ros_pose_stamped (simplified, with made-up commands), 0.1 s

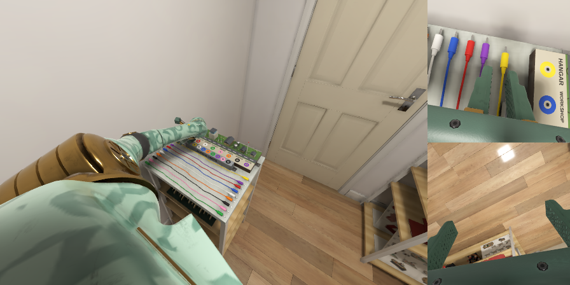R 294 -398 421, 0 0 -100, 0 100 0, 110. L 368 683 54, -16 68 -71, 98 22 -1, 18. Base. Head 50 42. Camera 95 64 619, 48 57 -67, 77 -64 0
right_pose: {position: {x: 0.2938, y: -0.3981, z: 0.4205}, orientation: {x: 0.000, y: -1.000, z: 0.000, w: 0.001}}
right_gripper: {position: 0.1100}
left_pose: {position: {x: 0.3683, y: 0.6826, z: 0.0544}, orientation: {x: -0.579, y: -0.723, z: -0.232, w: 0.298}}
left_gripper: {position: 0.0177}
base: {forward: 0.0000, left: 0.0000, turn_left: 0.000}
head: {pan: 0.875, tilt: 0.732}

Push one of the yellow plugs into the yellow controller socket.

right_pose: {position: {x: 0.2940, y: -0.3982, z: 0.4204}, orientation: {x: 0.000, y: -1.000, z: 0.000, w: 0.001}}
left_pose: {position: {x: 0.3645, y: 0.6811, z: 0.0508}, orientation: {x: -0.567, y: -0.740, z: -0.215, w: 0.293}}
base: {forward: 0.0001, left: 0.0000, turn_left: 0.000}
